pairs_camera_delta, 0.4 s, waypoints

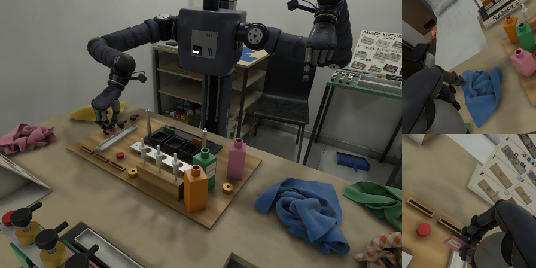R -316 -26 890, -3 89 46, -55 37 -75, 0, tips 14 38 123, 24 53 125, 5 54 125, -10 43 56, -22 42 51. L 317 -187 762, -3 85 52, 38 -47 80, 72, tips 15 12 123, 15 -105 124, 6 -44 74, -10 -40 67, -21 -38 60. Base. Camera 1357, 3 -85 -52

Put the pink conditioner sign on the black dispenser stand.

R: position x=+143 y=-28 z=+18 rotation rx=-4.1 ry=-0.2 rz=-0.7 thumb thumb_x=+2 thumb_y=+16 thumb_z=-6 index index_x=-2 index_y=-8 index_z=-3 middle middle_x=+0 middle_y=-7 middle_z=-3 ring ring_x=+0 ring_y=+0 ring_z=+0 little little_x=+0 little_y=+0 little_z=+0 | L: position x=+0 y=+0 z=+0 grip=+1 thumb thumb_x=+0 thumb_y=+0 thumb_z=+0 index index_x=+0 index_y=+0 index_z=+1 middle middle_x=+0 middle_y=+0 middle_z=+0 ring ring_x=+0 ring_y=+0 ring_z=+0 little little_x=+0 little_y=+0 little_z=+0 | base forward=+0 left=+0 turn_left=+0.0
